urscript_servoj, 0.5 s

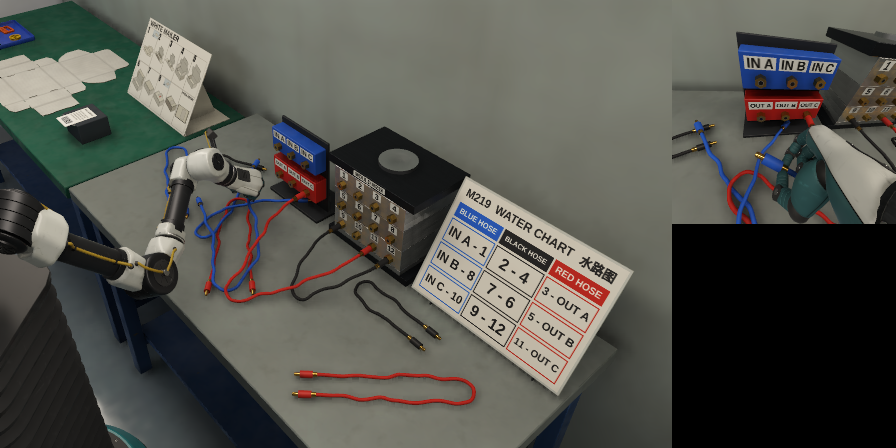R joints 24 32 90 7 -78 78, 560 -488 948, 41 19 -89, 33 -94 -5, 0, tips 18 35 106, 19 55 108, 6 45 62, -10 43 56, -22 42 50. Torso joints 363. Base. Camera -837 -871 2010, 77 7 -64, 10 -99 1
servoj([0.4182, 0.5568, 1.5755, 0.1154, -1.3667, 1.3629])
rq_move(254)
set_thumb([0.018, 0.035, 0.106])
set_index([0.019, 0.055, 0.108])
set_middle([0.006, 0.045, 0.062])
set_ring([-0.010, 0.043, 0.056])
set_little([-0.022, 0.042, 0.050])
set_torso([0.363])
set_base([0.000, 0.000, 0.0000])

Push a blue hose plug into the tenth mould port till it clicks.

servoj([0.3692, 0.6856, 1.4860, 0.0382, -1.3926, 1.6959])
rq_move(255)
set_thumb([0.019, 0.044, 0.102])
set_index([0.020, 0.046, 0.103])
set_middle([0.006, 0.045, 0.063])
set_ring([-0.011, 0.043, 0.055])
set_little([-0.021, 0.041, 0.051])
set_base([0.000, 0.000, 0.0002])
